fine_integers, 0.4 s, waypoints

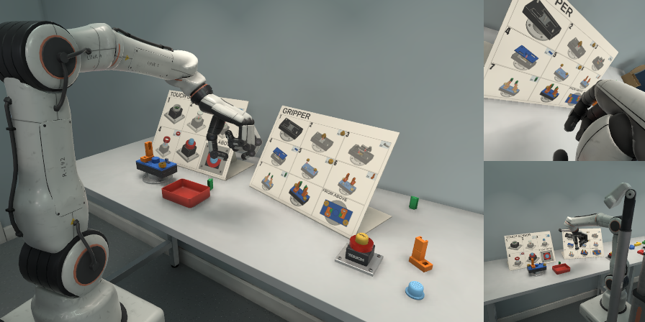R 535 -77 165, -17 -13 -98, 51 -86 3, 19, tips 24 38 155, 24 95 156, 9 62 105, -14 57 93, -30 55 85. Base. Camera -219 -544 521, 80 47 -37, 50 -86 -1
53546,-7734,16507,29355,8035,-3109,1859,2446,3846,15460,2445,9475,15631,886,6195,10530,-1380,5691,9340,-3050,5537,8462,0,0,0

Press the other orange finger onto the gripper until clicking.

50510,-22460,17501,30608,3259,-2115,1891,2446,3853,15459,2464,9520,15623,885,6203,10550,-1383,5697,9357,-3027,5536,8463,-1,3,0
